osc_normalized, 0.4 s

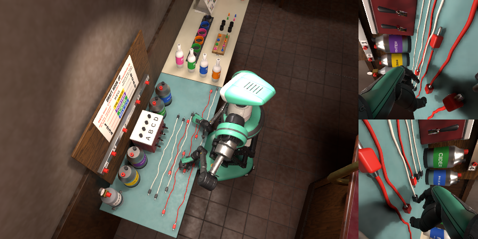R 313 -64 43, 4 -71 -71, 100 5 0, 26, tips 15 18 124, 15 75 125, 6 43 74, -10 40 66, -22 39 59. L 287 387 42, -4 71 -70, -100 -6 0, 25, tips 15 -19 125, 16 -76 125, 6 -43 74, -10 -40 66, -21 -39 60. Base. Camera 100 830 1857, 18 -41 -89, -95 -32 -4

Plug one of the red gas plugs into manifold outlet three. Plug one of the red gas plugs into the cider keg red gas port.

[-0.011, -0.006, -0.123, -0.003, 0.000, 0.011, 0.66, 0.001, 0.016, 0.000, 0.001, -0.031, 0.000, 0.000, 0.000, 0.000, 0.000, 0.000, 0.000, 0.000, 0.000, 0.000, -0.011, 0.002, -0.129, 0.009, -0.008, 0.008, 0.68, -0.005, -0.023, 0.000, -0.006, 0.030, 0.000, 0.000, 0.000, 0.000, 0.000, 0.000, 0.000, 0.000, 0.000, 0.000, 0.000, 0.000, 0.000]
